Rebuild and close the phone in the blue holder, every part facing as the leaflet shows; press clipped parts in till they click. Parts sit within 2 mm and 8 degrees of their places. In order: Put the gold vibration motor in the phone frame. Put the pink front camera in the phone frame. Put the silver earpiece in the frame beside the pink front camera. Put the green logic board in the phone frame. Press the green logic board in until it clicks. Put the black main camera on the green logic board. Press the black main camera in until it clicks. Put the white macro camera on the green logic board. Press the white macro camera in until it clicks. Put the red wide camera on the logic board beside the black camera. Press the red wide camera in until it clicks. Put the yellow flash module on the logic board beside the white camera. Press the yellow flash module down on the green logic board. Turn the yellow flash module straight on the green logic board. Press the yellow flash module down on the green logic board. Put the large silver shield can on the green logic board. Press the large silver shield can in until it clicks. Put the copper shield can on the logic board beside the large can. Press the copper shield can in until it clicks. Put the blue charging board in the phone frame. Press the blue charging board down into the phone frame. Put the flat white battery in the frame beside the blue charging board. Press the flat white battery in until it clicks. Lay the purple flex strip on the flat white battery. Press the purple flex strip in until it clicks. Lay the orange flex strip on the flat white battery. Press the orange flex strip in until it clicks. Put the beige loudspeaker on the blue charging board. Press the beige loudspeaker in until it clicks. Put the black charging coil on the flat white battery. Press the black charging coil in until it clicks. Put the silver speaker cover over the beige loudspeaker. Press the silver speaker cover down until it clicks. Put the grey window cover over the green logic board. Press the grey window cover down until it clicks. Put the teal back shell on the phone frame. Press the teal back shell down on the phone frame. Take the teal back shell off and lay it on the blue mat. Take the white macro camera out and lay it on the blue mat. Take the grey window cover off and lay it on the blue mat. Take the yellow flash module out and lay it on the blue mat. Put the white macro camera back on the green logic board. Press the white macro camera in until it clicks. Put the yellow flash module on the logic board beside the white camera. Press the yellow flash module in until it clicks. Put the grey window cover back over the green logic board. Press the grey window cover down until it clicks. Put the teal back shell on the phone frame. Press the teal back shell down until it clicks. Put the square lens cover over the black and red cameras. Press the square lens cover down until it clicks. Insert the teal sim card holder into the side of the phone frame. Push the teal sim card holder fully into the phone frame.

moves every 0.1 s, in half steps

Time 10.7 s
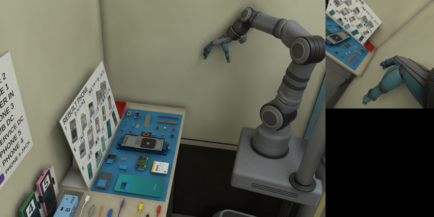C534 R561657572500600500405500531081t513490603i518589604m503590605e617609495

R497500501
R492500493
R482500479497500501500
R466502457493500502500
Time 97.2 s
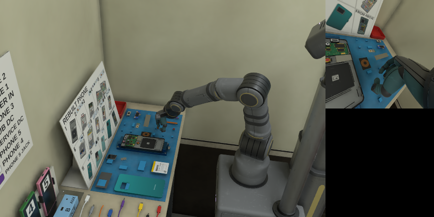C534 R503721531490599490466507594008t514525590i515554591m506537562e572633471

R544504527504544501500
R544504527504544499500
R544504527504544499500
R546508526504544499500
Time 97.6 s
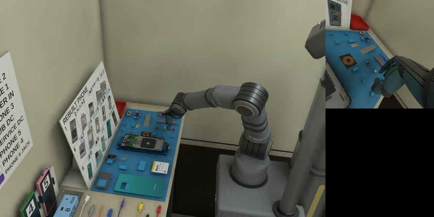C534 R510721536488599494489504599008t514525590i515554591m506537562e569637463

R544510525504544499500
R539510523504540499500
R534512519503534499500
R525512514503524499500
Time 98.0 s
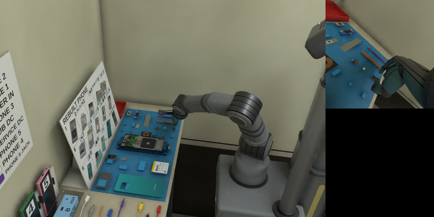C534 R518724540487599500517502599008t514525590i515554591m506537562e564641457

R516512509501516498500
R506508506
R503506505500504500500
R501502503
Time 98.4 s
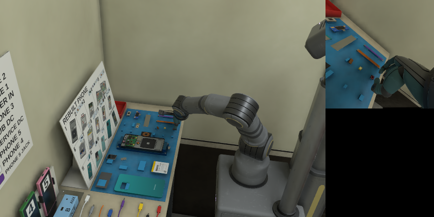C534 R520725541488599501522501598008t514525590i515554591m506537562e561643456

hold
hold
hold
R499500502
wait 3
R493508502
R486516504501502498500
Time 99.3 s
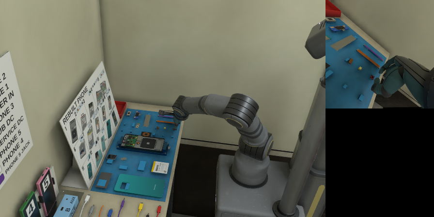C534 R519725541488599501522501598008t514525590i515554591m506537562e561643457

R488522504
R493518502
R498514499
R500508500
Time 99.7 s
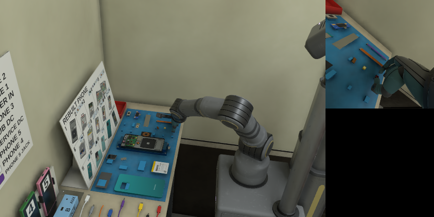C534 R518729542488599502523501597008t514525590i515554591m506537562e557644457

hold
R499502502
hold
Rt500504500i500495500
hold
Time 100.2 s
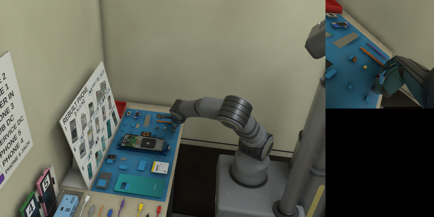C534 R518729542488599502523501597007t514525590i515553591m506537562e557645457

Rt500504500
Ri500495500
Ri500495500
Rt500499500i500499500
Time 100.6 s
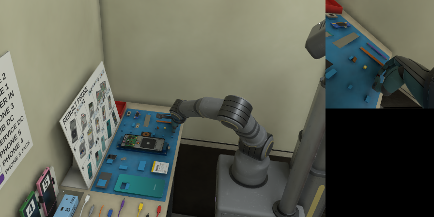C534 R518729542488599502523501597001t514529591i515548592m506537562e557645457

Rt500500499i500499499
Rt501502498i501498498m500500497
R500498500
R499494502t501504499i501496499
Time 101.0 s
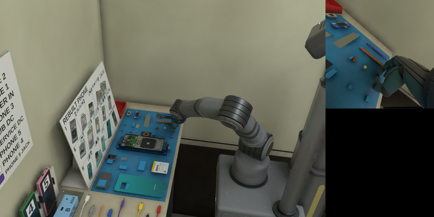C534 R518729542488599502523501597001t515529590i516548591m506537560e557645457

R494486498m500500497
R484478491
R464472476i500496498m500500497e512498489
R440472459m500500497e503506484
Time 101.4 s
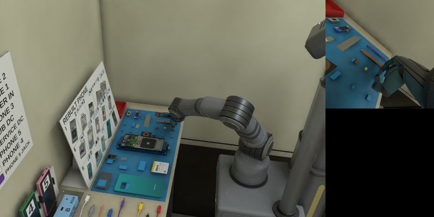C534 R515726540488599502523501597001t515529590i516547592m506537557e558644456

R419476444t500504498e494514479
R409482437e483524475
R404488433e476528477
R402492432e470532482
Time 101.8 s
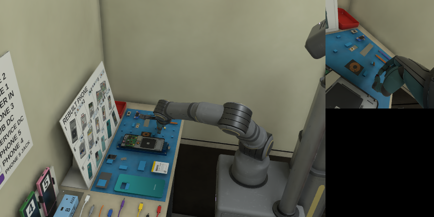C534 R500722529489599502523500597001t515529590i515547592m506537555e556648452

R402494432499498502500e467534485
R404498433
R411500437
R421504445
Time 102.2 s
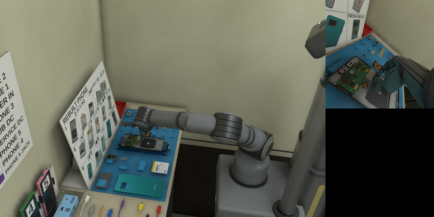C534 R485722518488599502522500597001t515529590i515547592m506537555e550655450

R440504459
R460504474
R477504486
R488502492
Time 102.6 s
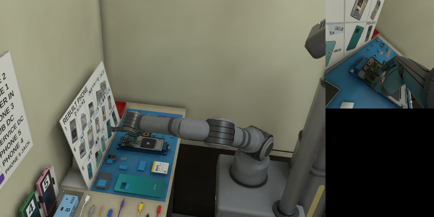C534 R474722511488599502522501597001t515529590i515547592m506537555e545659450

R495502496
R498500499
R497500501
hold
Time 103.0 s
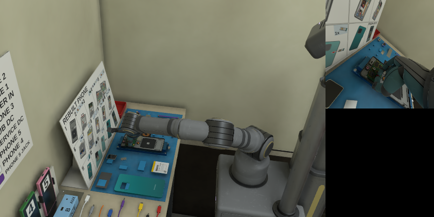C534 R473723510488599502522501597001t515529590i515547592m506537555e545659450

hold
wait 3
R501502503498498499500
R503504503
R503506503500498500500
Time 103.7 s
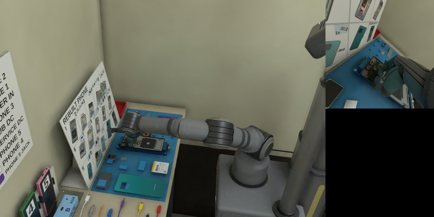C534 R474723510488599501521501598001t515529590i515547592m506537555e545659450

R502506501
hold
hold
R499500502
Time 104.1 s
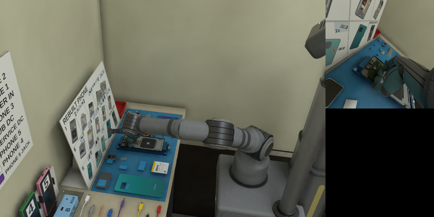C534 R474724510488599502521501598001t515529590i515547592m506537555e545659450

hold
hold
Rt500503499i501497498
Rt500501500i500499500
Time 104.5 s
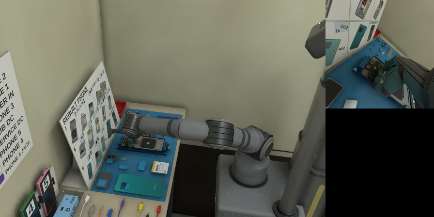C534 R474724510488599502521501598001t515529590i515547592m506537555e545659450

Rt500499500i500501500
Rt500498500i500502500
Rt500497500i500503500
Rt500497500i499503500
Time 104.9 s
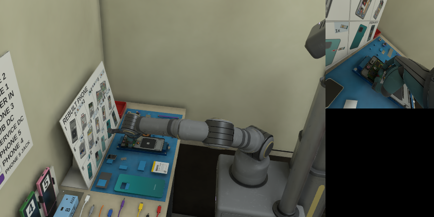C534 R474724510488599502521501598004t515527590i516549592m506537555e545659450

Rt500499500i499504500m500500503
Rm500500505
Rm500500505
R499496502m500500505
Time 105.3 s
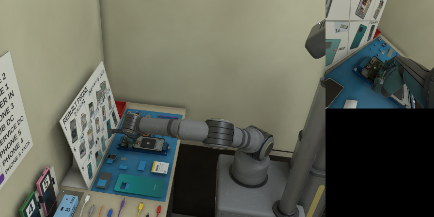C534 R474724510488599502521501598006t515526590i515552592m506537558e545659450

R500492500
R499484497496498501500
R498480493489498503500
R497480489484498503500
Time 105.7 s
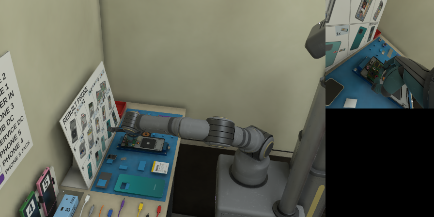C534 R473722509487599499520503598006t515526590i515553592m506537562e546658450

R497486484482498505500
R496492486484498503500
R497496489487498502500
hold
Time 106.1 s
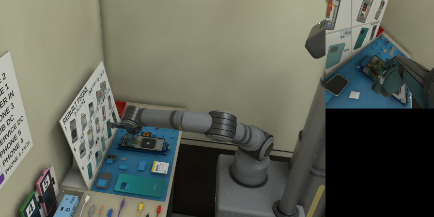C534 R473720506485598489519513597006t515526590i515553592m506537562e547654453

hold
hold
hold
R499508502497498501500
R499516502497496501500
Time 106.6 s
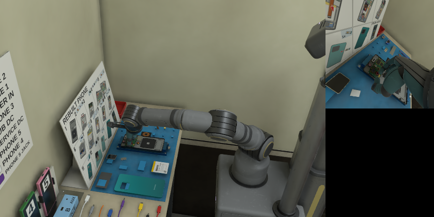C534 R473720506485598488519515597006t515526590i515553592m506537562e547654454

R499520502
R499518502
R500518500
R500522500
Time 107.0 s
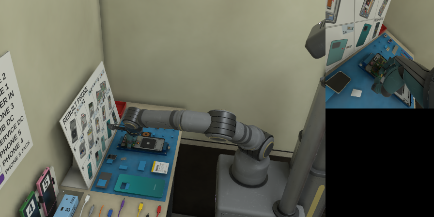C534 R473723506485598487517516597006t515526590i515552591m506537562e547655454

R499528497
R499532497
Ri499503504
R498526493i499505506
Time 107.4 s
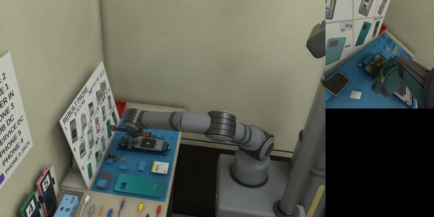C534 R473724507484598488517515597004t515526590i516549586m506537562e546655453

Ri498507508
R497522491i498508509
R496512492i497509509
R498502493i497510510
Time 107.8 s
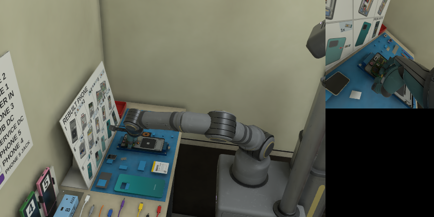C534 R473724507484598488517515597005t515526590i516549588m506537562e546655453

R497494495i497511510
R499488497
R500484500i498509506
R501482503i498508503
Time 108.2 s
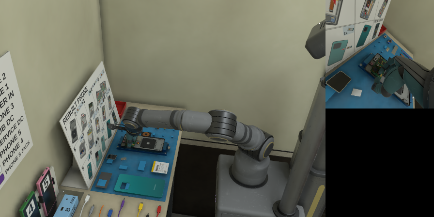C534 R472722506485598487517515597007t515526590i514555595m506537562e547654454

R501486503i499504501
Ri501497497
R499496502i502493495
hold
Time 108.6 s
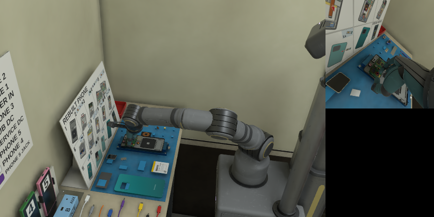C534 R473720506485598487517516597009t515526590i513558596m506537562e548653454

Ri501496497
R501500503
R513500513503500499500t500499499i501496498
R525500525t500504498i501492497m500500498
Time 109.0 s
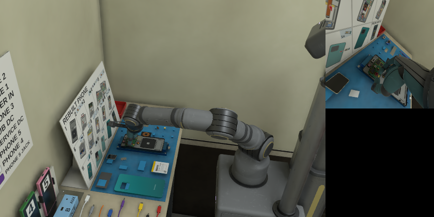C534 R474720507485598487517515597006t515526590i515552591m506537562e548653454

R546500547504502499500t500499500i500499500m499500501
R562500562506502500500t500504499i500497499m500500499
R575502573509504499500t500499501i499504501m500500501
R580504577509502497500m500500501
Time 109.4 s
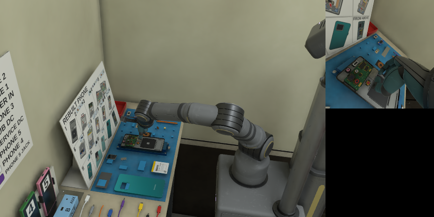C534 R485720518485599492518511598003t515528590i515550591m506537561e552649455

R581506579509504497500
R581506579509502497500
R581508579509504499500
R578510576509504499500
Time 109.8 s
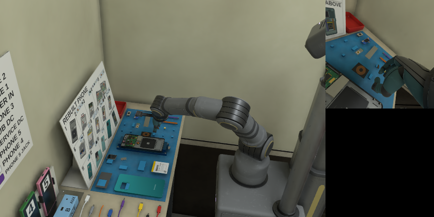C534 R500721532486599497520506598005t515527590i515552591m505537563e556645457

R568512569507504498500
R557514557507502498500
R539514540
R524514525
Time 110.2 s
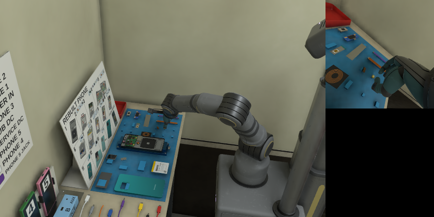C534 R509724542487599501521502598005t515527590i515552591m505537563e556644459

R511510512503500499500
R504506506
R503504503
R501502503
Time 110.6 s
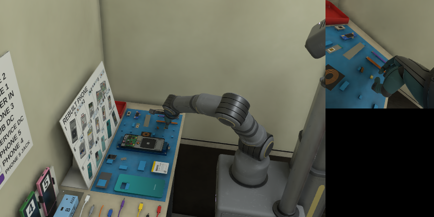C534 R510725543488599502521501598005t515527590i515552591m505537563e555644460

hold
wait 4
R491508501498502499500
R484514503
R486518504
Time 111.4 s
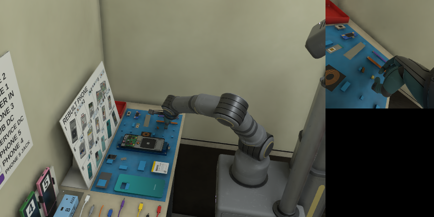C534 R510726543488599501522502598005t515527590i515552591m505537563e554645460

R493516502
R498512499
R500510500
hold
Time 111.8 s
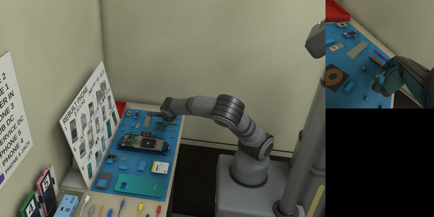C534 R508729543488599501522502597005t515527590i515552591m505537563e552646460

hold
hold
Rt500503500i500498500
Rt500505500i501496500
hold
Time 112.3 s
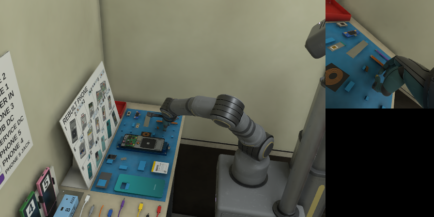C534 R508729543488599501522502597001t515530590i515550591m505537563e552646461

Ri501496500
Rt500502500i500496500
Rt500502500i500496500
Rt500498500i500499500
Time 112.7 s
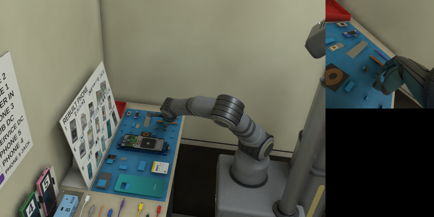C534 R508729543488599501522502597000t515531591i516547592m505537563e552646461

Rt500501499i500498499m500500499
Rt501503498i501497498m500500497
R499496502i500496498
R498492499m500500497
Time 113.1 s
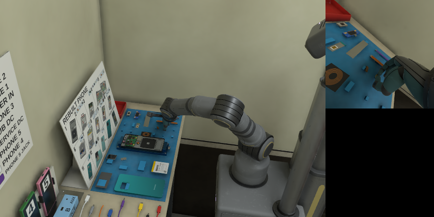C534 R508729543488599501522502597000t515531590i515546592m505537560e552646461

R490480492t500504498m500500497
R477472482
R455468464m500500497
R431472446i501496498
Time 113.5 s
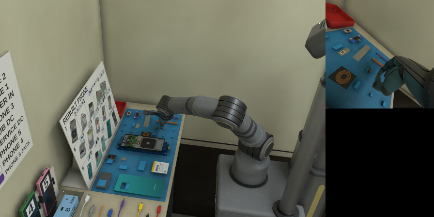C534 R503724539488599501522502597000t515531590i515546592m505537557e553646459

R417480431
R409486426m500500498
R407492423500500500500
R409496426
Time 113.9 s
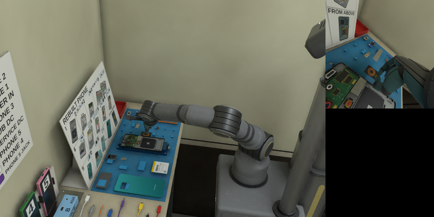C534 R487721525488599502522501597000t515531590i516546592m505537555e550651454

R419500433
R432502444
R452504461
R468506475
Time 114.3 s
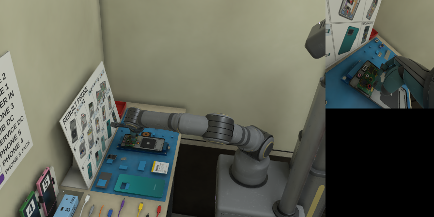C534 R475722516488599501522501597000t515531590i516546592m505537554e545657452

R485504489
R491502495
hold
R498500499
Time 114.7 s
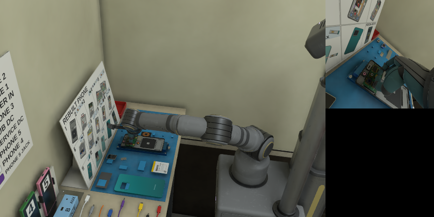C534 R474722514488599501522501597000t515531590i516546592m505537554e544658452

hold
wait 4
R499502502500502500500
R500504500500506500500
R500504500500508500500
